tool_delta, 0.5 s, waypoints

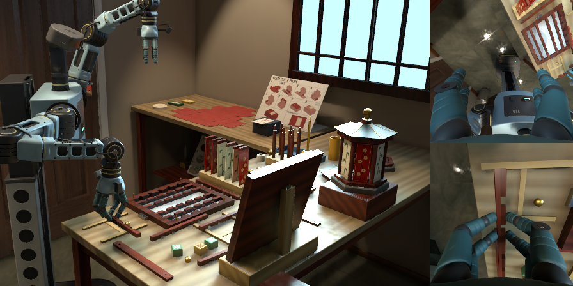R -325 687 1377, -6 100 -6, 72 8 69, 10, tips 18 -13 130, 19 13 130, -19 13 130, -19 -13 130. L -261 261 1947, 0 100 0, 18 0 -98, 112, tips 19 66 131, 19 -66 131, -19 -66 131, -19 66 131. Base. Camera 765, 0 30 95, 100 -2 0

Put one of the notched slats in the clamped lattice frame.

R566703488526499500490t500513494i500479490m500480490r500520491 L502500500500500500500 B500500500
